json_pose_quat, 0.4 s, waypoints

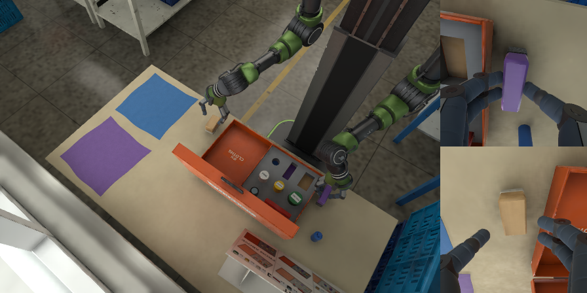R 401 -352 885, 20 3 -98, -14 99 0, 61, tips 0 -39 145, 12 38 146, -12 38 147. L 397 197 850, 14 1 -99, -7 100 0, 21, tips 0 19 144, 12 -19 146, -12 -20 146. Base. Camera 949 88 1964, -37 -27 -89, -60 80 1
{"right": {"position": [0.401, -0.352, 0.885], "rotation": [0.103, -0.068, 0.992, 0.007], "gripper": 0.061, "thumb": [0.000, -0.039, 0.145], "index": [0.012, 0.038, 0.146], "middle": [-0.012, 0.038, 0.147]}, "left": {"position": [0.397, 0.197, 0.850], "rotation": [0.069, -0.034, 0.997, 0.004], "gripper": 0.021, "thumb": [0.000, 0.019, 0.144], "index": [0.012, -0.019, 0.146], "middle": [-0.012, -0.020, 0.146]}, "base": [0.000, 0.000, 0.000]}

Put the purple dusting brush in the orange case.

{"right": {"index": [0.012, 0.039, 0.146], "middle": [-0.012, 0.039, 0.147]}, "left": {"position": [0.396, 0.191, 0.895], "gripper": 0.007, "thumb": [0.000, 0.010, 0.141], "index": [0.012, -0.011, 0.143], "middle": [-0.012, -0.013, 0.144]}}
